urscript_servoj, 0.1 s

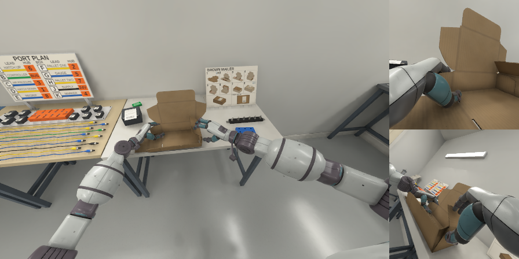R joints 49 58 -55 113 40 1 14, 667 -107 953, 51 53 -68, 43 53 73, 68, tips 22 14 153, 30 102 155, 6 103 154. L joints 35 28 -20 88 92 -26 -20, 786 132 868, 31 -76 -57, -86 3 -51, 25, tips 31 -45 150, 30 -92 154, 6 -88 154. Torso joints 509. Base. Head -7 45. Camera 175 -10 1482, 70 -9 -71, -12 -99 0
servoj([0.8579, 1.0139, -0.9677, 1.9774, 0.6983, 0.0100, 0.2477]) # right
rq_move(108) # right
set_thumb([0.022, 0.014, 0.153]) # right
set_index([0.030, 0.102, 0.155]) # right
set_middle([0.006, 0.103, 0.154]) # right
servoj([0.6112, 0.4960, -0.3535, 1.5394, 1.6017, -0.4490, -0.3437]) # left
rq_move(202) # left
set_thumb([0.031, -0.045, 0.150]) # left
set_index([0.030, -0.092, 0.154]) # left
set_middle([0.006, -0.088, 0.154]) # left
set_torso([0.509])
set_base([0.000, 0.000, 0.0000])
set_head([-0.1210, 0.7861])

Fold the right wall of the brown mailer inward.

servoj([0.6842, 0.9993, -0.8003, 2.0571, 0.6620, -0.0536, 0.2192]) # right
set_thumb([0.022, 0.014, 0.154]) # right
set_index([0.030, 0.102, 0.154]) # right
servoj([0.6063, 0.4802, -0.3491, 1.5247, 1.6151, -0.4472, -0.3856]) # left
rq_move(167) # left
set_thumb([0.022, -0.028, 0.154]) # left
set_index([0.030, -0.090, 0.154]) # left
set_middle([0.006, -0.087, 0.154]) # left
set_torso([0.508])
